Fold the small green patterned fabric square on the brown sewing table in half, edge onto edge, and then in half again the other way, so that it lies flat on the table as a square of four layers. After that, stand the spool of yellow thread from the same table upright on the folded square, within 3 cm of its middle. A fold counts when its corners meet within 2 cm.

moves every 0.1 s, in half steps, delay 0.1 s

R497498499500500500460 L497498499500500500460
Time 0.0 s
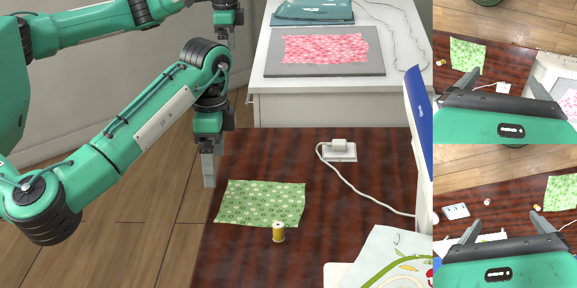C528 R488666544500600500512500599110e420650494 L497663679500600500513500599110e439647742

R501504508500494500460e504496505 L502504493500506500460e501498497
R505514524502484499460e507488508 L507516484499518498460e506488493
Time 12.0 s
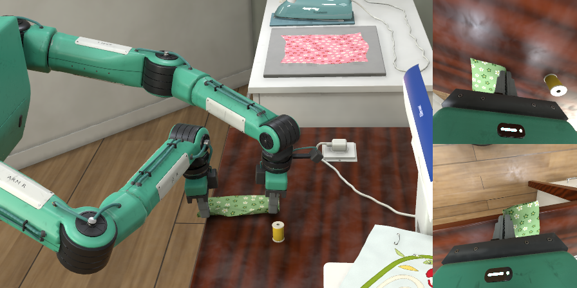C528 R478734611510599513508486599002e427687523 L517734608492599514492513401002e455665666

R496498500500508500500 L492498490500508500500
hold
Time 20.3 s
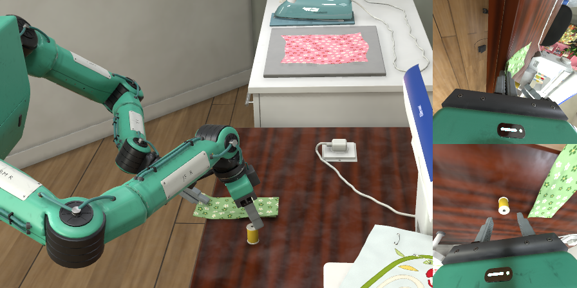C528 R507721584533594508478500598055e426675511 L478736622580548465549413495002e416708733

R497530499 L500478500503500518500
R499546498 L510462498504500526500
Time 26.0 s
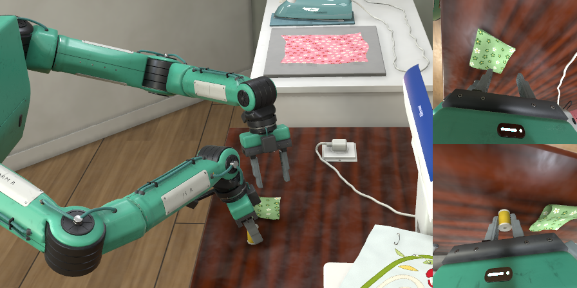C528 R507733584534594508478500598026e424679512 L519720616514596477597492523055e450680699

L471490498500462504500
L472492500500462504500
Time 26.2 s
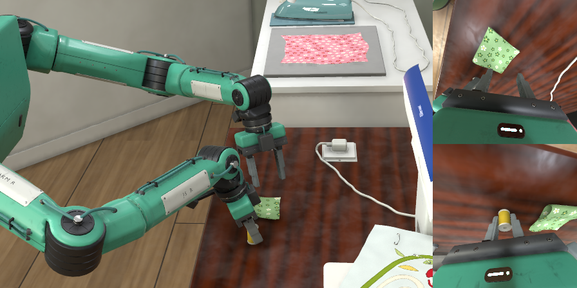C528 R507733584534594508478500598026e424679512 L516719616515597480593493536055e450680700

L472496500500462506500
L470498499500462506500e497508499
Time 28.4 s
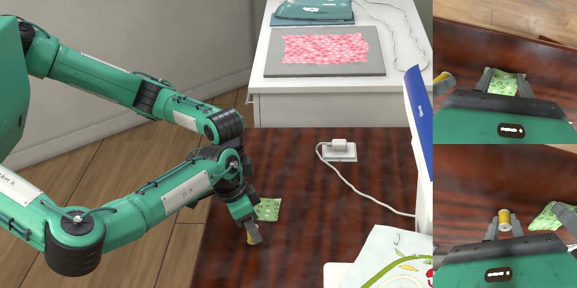C528 R507733584534594508478500598026e424680512 L500736617514599499511500599055e443696697

R498490501 L496424540e511468534
R498480501 L495420564
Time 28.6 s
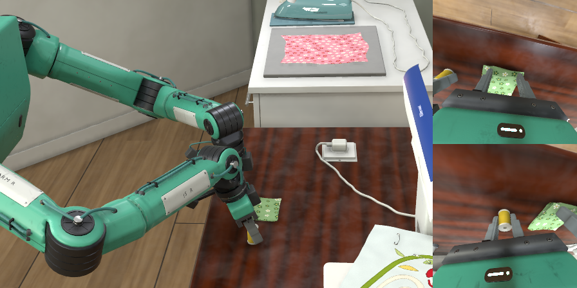C528 R507733584534594508478500598026e424680512 L500733618514599499511500599055e444693698

R500464500 L493432587
R500452500 L494446599
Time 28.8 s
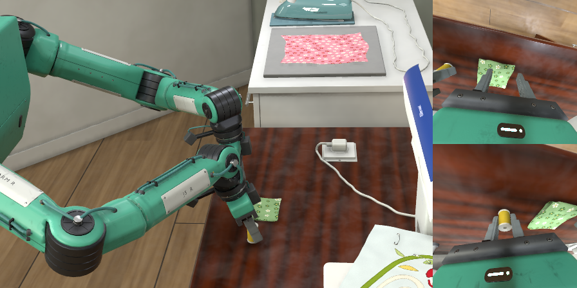C528 R507732584534594508478500598026e425679511 L499723625514599499511500599055e445690704

R500446500 L493464608
R498446501 L493474608
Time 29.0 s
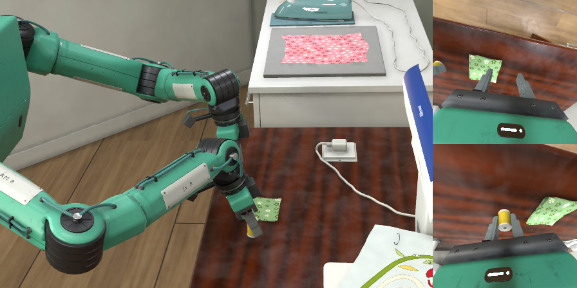C528 R507727584534594508478500598026e425677511 L499717635514599499511500599055e443688712

R498448501 L494482610
R498454501 L493486606e464482579
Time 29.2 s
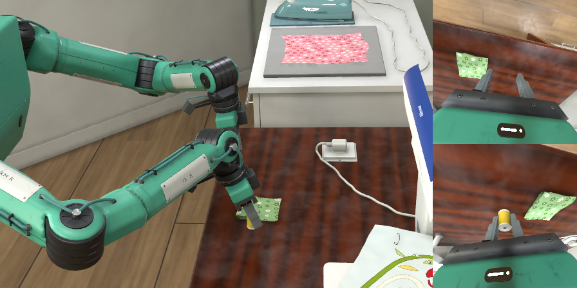C528 R507722584534594508478500598026e426675511 L499714646514599498511500599055e440687721

R497468499 L493492585
R499480498 L496494555
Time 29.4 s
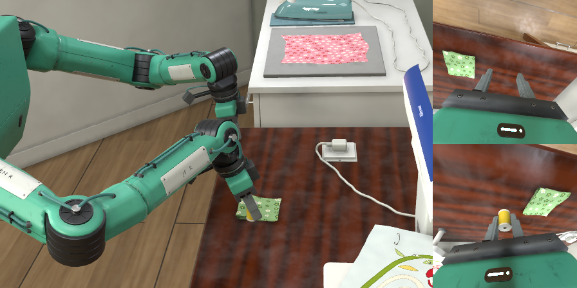C528 R507718584534594508478500598026e426673510 L499713655514599498511500599055e436686730

L497496525
L498496507
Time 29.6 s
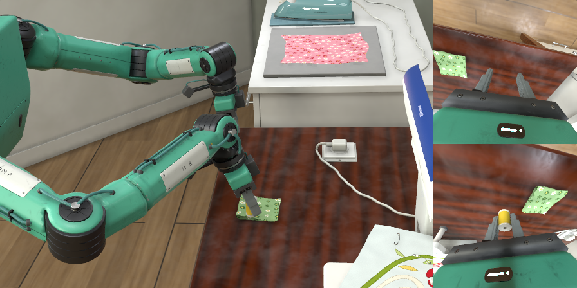C528 R507715584534594508478500598026e427672510 L498713664514599498511500599055e434684734

R497498499
hold
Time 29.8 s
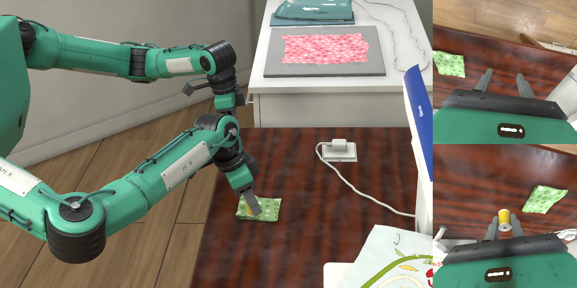C528 R508714584534594508478500598026e427672510 L498712665514599499511500599055e433684735

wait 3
R497498497
hold
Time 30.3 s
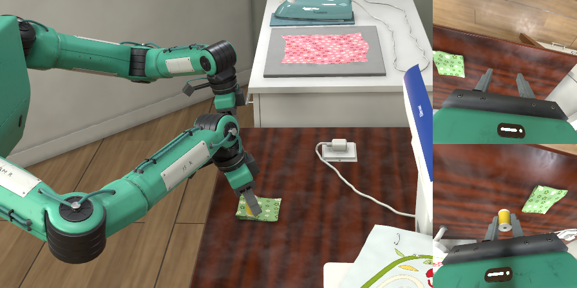C528 R507714584534594508478500598026e427672510 L498712665514599499511500599055e433684735

hold
hold
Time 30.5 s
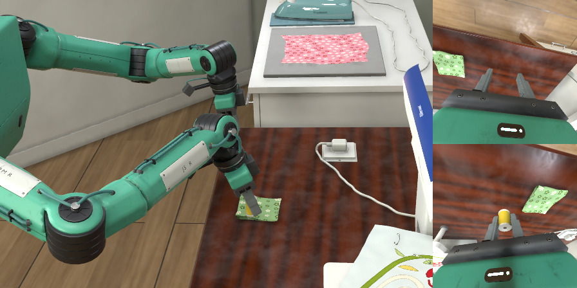C528 R507714584534594508478500598026e426672510 L498712665514599499511500599055e433684735

R500496517
R504494537
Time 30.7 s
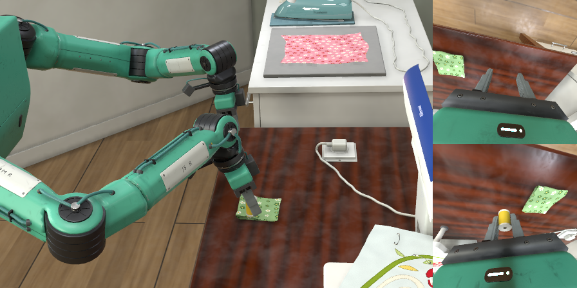C528 R507714584534594508478500598026e426672510 L498712665514599499511500599055e433684735

R506492564e529492553
R509494582
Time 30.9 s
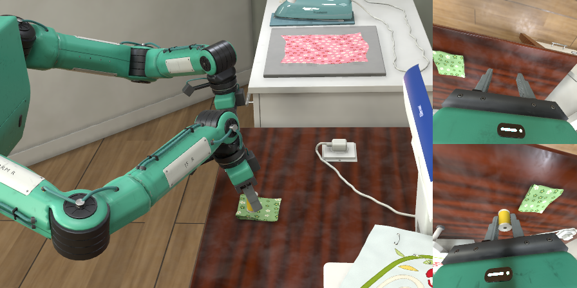C528 R508714589533594508478500598026e428672513 L498712665514599499511500599055e433684735

R509502593 L498498501
R508514591
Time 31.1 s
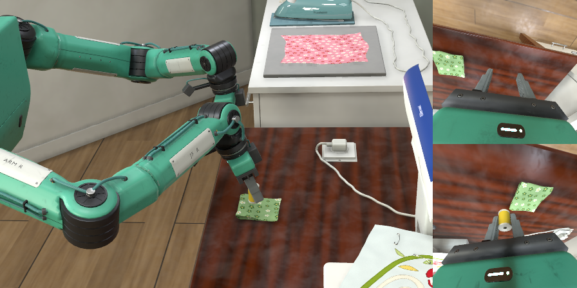C528 R509714596533594508478500598026e432671519 L498712665514599499511500599055e433684735

R506534581
R508550568
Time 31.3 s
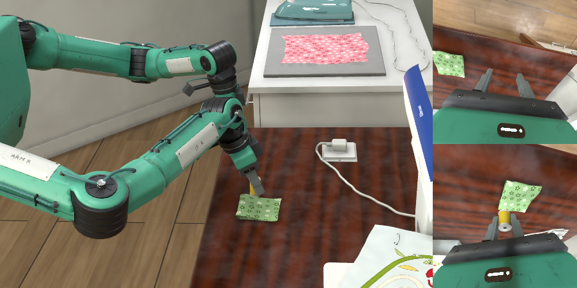C528 R510715606533594508478500598026e434672528 L498712665514599499511500599055e433684735

R504556543
R501554523e499522530
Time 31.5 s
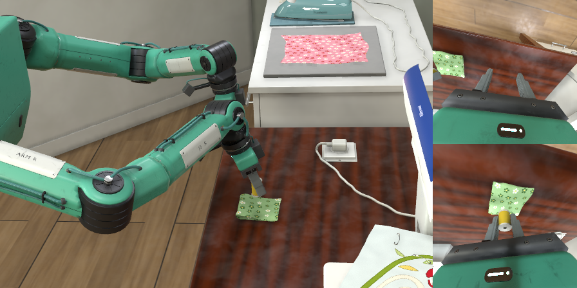C528 R511722615533594508478500598026e436674535 L498712665514599499511500599055e433684735

R498540507e499510513
R498526501e499508509
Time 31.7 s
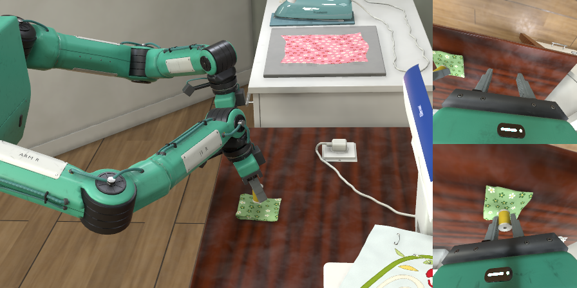C528 R512728617533594508478500598026e436676538 L498712665514599499511500599055e433684735

R497510499e498510507
Re500506506
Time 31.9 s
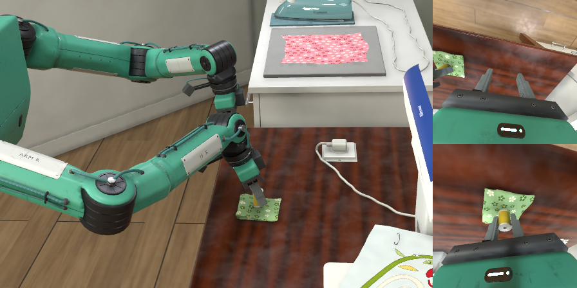C528 R512730617533594508478500598026e435677538 L498712665514599499511500599055e433684735

hold
hold
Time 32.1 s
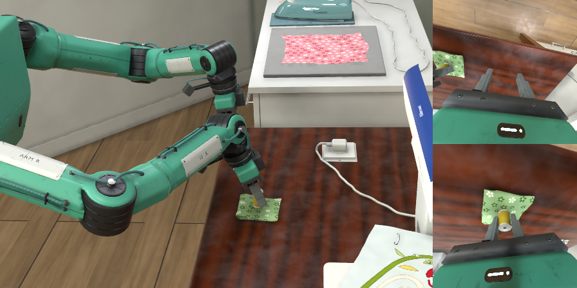C528 R512730617533594508478500598026e435678538 L498713665514599499511500599055e433684735

R497498497
R497504499
R497508499
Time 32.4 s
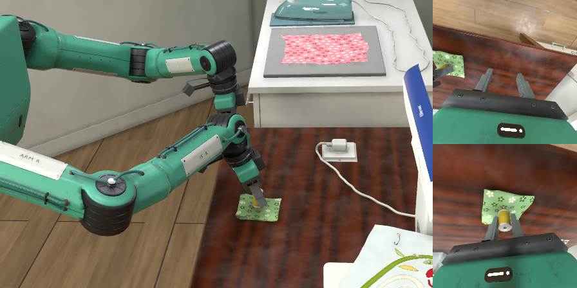C528 R512730617533594508478500598026e435678538 L498712665514599499511500599055e433684735

R497510499
R499508498
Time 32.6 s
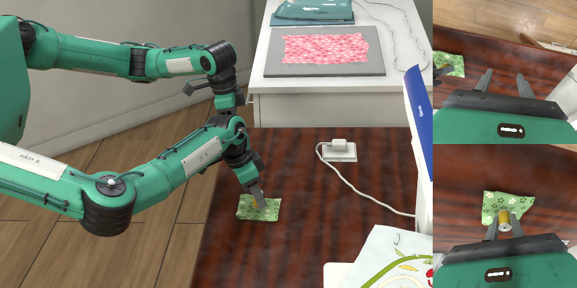C528 R512731617533594508478500598026e435678538 L498712665514599499511500599055e433684735

R499510498
R497510499
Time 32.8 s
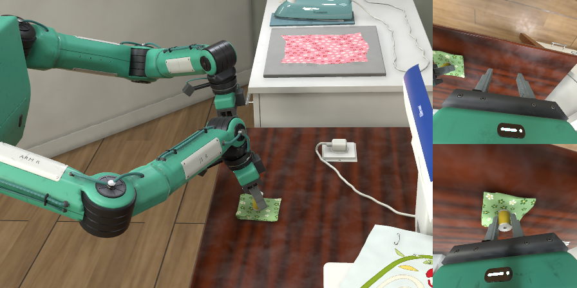C528 R512732617534594508478500598026e435679539 L498712665514599499511500599055e433684735

R497498499
hold
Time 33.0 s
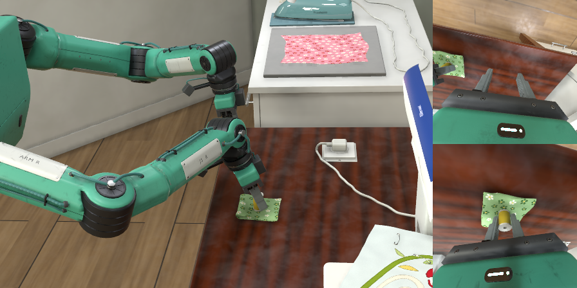C528 R512732617534594508478500598026e435679539 L498712665514599499511500599055e433684735

hold
R497498499
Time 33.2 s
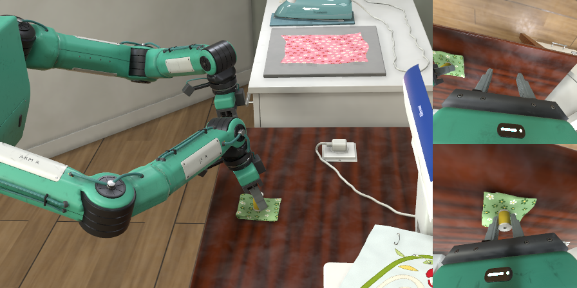C528 R512732617534594508478500598026e435679539 L498712665514599499511500599055e433684735

hold
hold
R497498499500500500524
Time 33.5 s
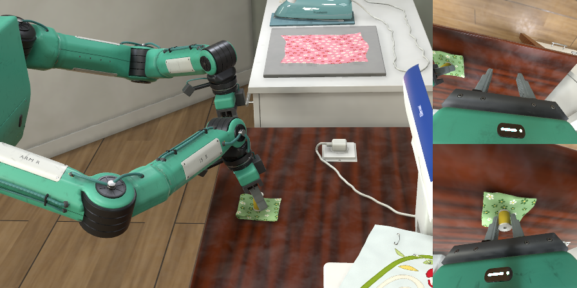C528 R512732617534594508478500598026e435679539 L498713665514599499511500599055e433684735

hold
hold
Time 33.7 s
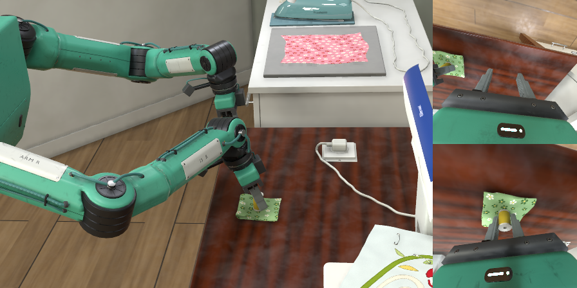C528 R512732617533594508478500598028e435679539 L498712665514599499511500599055e433684735

R497498499
R497496499
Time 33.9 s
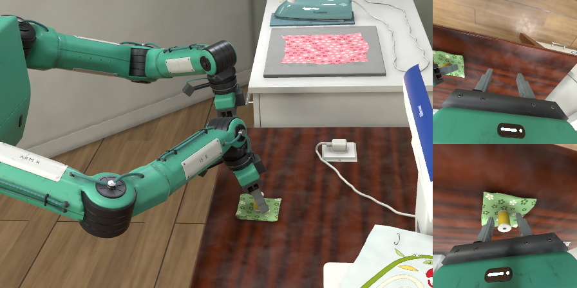C528 R512732617533594508478500598050e435679539 L498712665514599499511500599055e433684735

R497484499
R497466499
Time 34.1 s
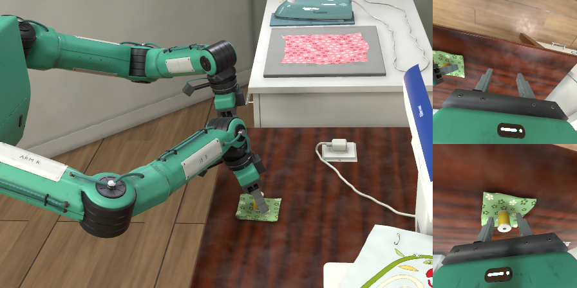C528 R512732617533594508478500598050e435679539 L498712665514599499511500599055e433684735

R497442497
R498422494
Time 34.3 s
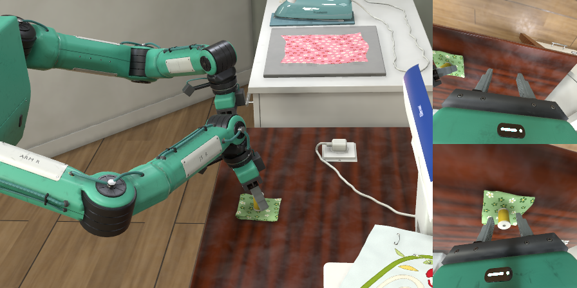C528 R511729617533594508478500598050e435678538 L498712665514599499511500599055e433684735

R492412484
R484414470e505460468
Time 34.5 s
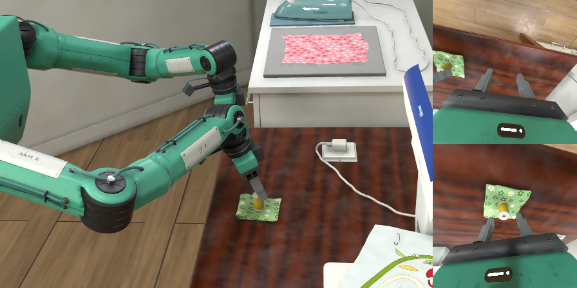C528 R511722616534594508478500598050e436675537 L498712665514599499511500599055e433684735

R473430448e496468448
R464448430
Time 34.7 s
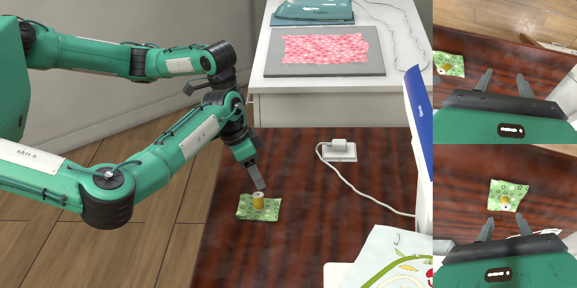C528 R510713614534594508478500598050e436671534 L498712665514599499511500599055e433684735

R455470419
R454482415
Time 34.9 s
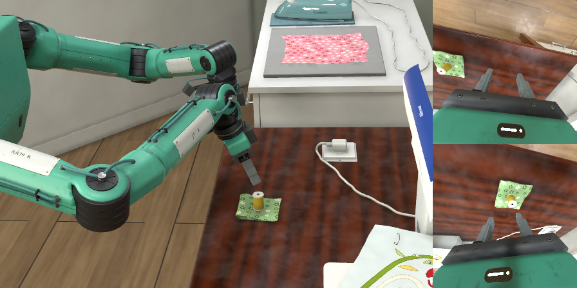C528 R506707607534594508478500598050e435669526 L498713665514599499511500599055e433684735

R456492421
R461498427
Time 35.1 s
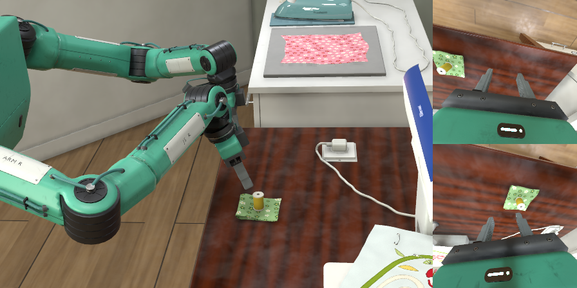C528 R503705600534594508478500598050e431669517 L498712665514599499511500599055e433684735

R470500445
R480498465
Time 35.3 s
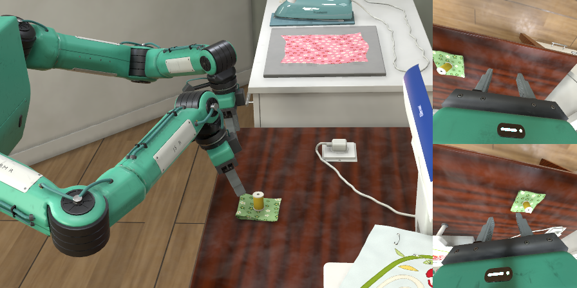C528 R498705591534594508478500598050e427669510 L498712665514599499511500599055e433684735

R489498483
Re501490497
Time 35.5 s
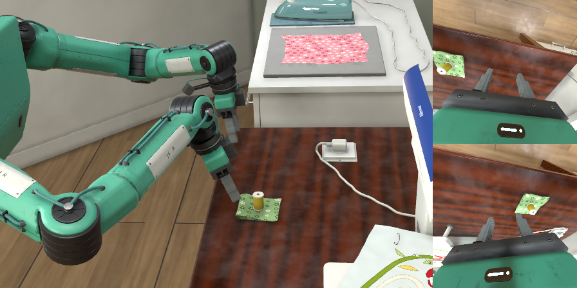C528 R496705587534594508478500598050e425670506 L498712665514599499511500599055e433684735

hold
hold
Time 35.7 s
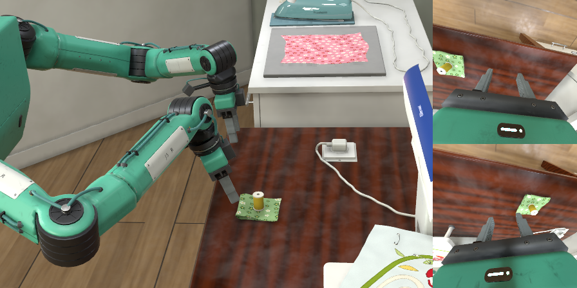C528 R495705586534594508478500598050e425669505 L498712665514599499511500599055e433684735

hold
hold
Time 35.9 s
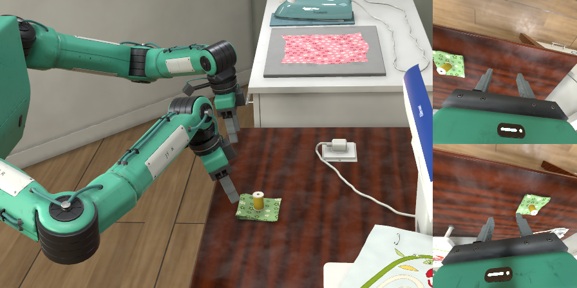C528 R495705586534594508478500598050e425668505 L498712665514599499511500599055e433684735

R497498499
hold
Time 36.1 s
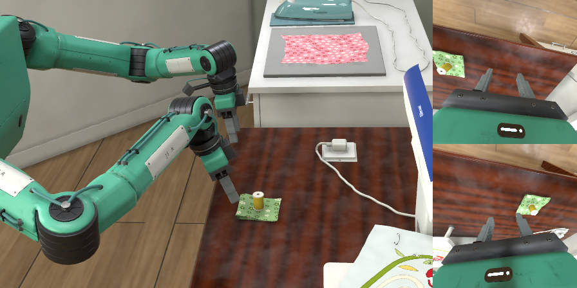C528 R495705586534594508478500598050e425668505 L498712665514599499511500599055e433684735

hold
hold
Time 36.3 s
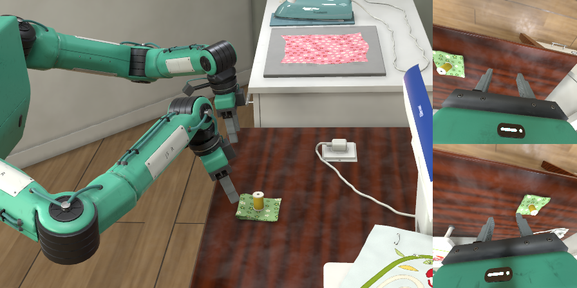C528 R495705586534594508478500598050e425668505 L498712665514599499511500599055e433684735

hold
hold
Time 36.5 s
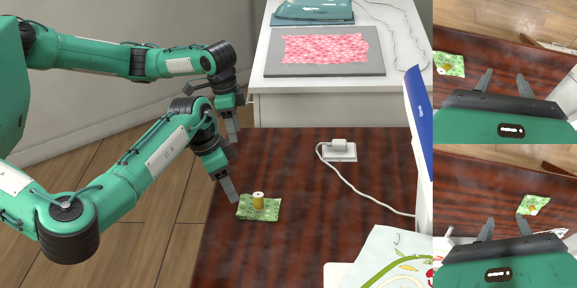C528 R495705586534594508478500598050e425668505 L498712665514599499511500599055e433684735

done
